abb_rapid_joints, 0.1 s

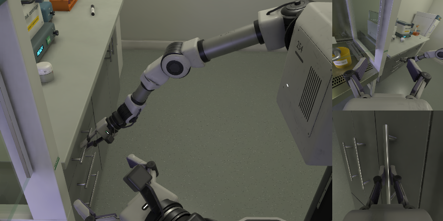R joints 69 11 39 128 -34 -47, 753 -318 31, 78 26 -57, 59 0 80, 11. L joints 154 59 129 96 -31 10, 538 275 500, 71 -69 -15, -67 -73 17, 96. Torso joints 658. Camera 444 628 902, 0 -81 -59, -100 -1 1
T_ROB_R: MoveAbsJ [69.2,11.5,39.2,128.3,-33.8,-46.8], vmax, fine, tool0;
T_ROB_R: g_MoveTo 10.8;
T_ROB_L: MoveAbsJ [153.6,58.9,128.8,96.2,-31.0,9.7], vmax, fine, tool0;
T_ROB_L: g_MoveTo 96.0;
Set_torso [657.7];

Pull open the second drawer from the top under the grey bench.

T_ROB_R: MoveAbsJ [69.7,11.5,40.9,129.2,-34.3,-48.2], vmax, fine, tool0;
T_ROB_R: g_MoveTo 0.0;
T_ROB_L: MoveAbsJ [153.6,58.8,128.8,96.2,-31.1,9.8], vmax, fine, tool0;
